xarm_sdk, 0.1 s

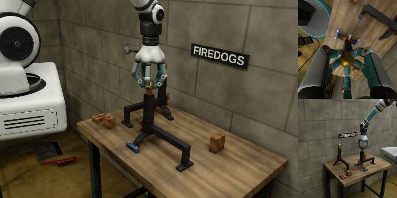R 491 234 257, 0 0 -100, 98 -20 0, 35, tips 0 -26 145, 24 -8 144, 14 20 144, -15 20 144, -25 -8 145. Base. Camera 141 -630 582, 35 86 -38, 93 -36 3
arm.set_servo_cartesian([490.9, 233.6, 256.6, 179.9, -0.1, 78.2])
arm.set_gripper_position(187)
arm.move_thumb(0.0, -26.4, 144.6)
arm.move_index(24.5, -7.6, 144.2)
arm.move_middle(14.5, 20.1, 144.1)
arm.move_ring(-14.7, 20.3, 144.4)
arm.move_little(-24.8, -8.0, 144.8)
base.move(0.0, 0.0, 0.0)

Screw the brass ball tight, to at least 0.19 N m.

arm.set_servo_cartesian([490.4, 232.2, 255.5, 179.9, 0.0, 52.2])
arm.set_gripper_position(107)
arm.move_thumb(0.0, -11.7, 137.1)
arm.move_index(3.9, -1.0, 132.8)
arm.move_middle(2.0, 3.4, 133.4)
arm.move_ring(-3.7, 2.6, 133.4)
arm.move_little(-3.2, -2.6, 133.5)
base.move(-0.1, 0.1, 0.0)
